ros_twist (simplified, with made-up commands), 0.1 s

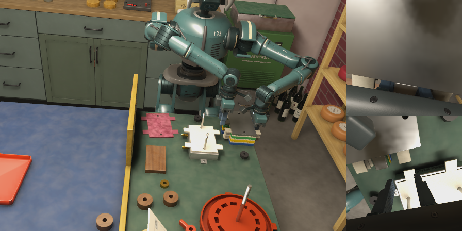R 452 84 104, 0 1 -100, 100 0 0, 37. L 412 253 12, 0 0 -100, -100 0 0, 26. Base. Camera 1625 -255 989, -80 9 -60, 3 99 11

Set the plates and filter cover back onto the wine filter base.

right_twist: {linear: {x: -0.117, y: 0.100, z: -0.004}, angular: {x: 0.00, y: 0.00, z: 0.00}}
right_gripper: {position: 0.037}
left_twist: {linear: {x: 0.000, y: 0.000, z: 0.000}, angular: {x: 0.00, y: 0.00, z: 0.00}}
left_gripper: {position: 0.016}
cmd_vel: {linear: {x: 0.000, y: 0.000}, angular: {z: 0.00}}
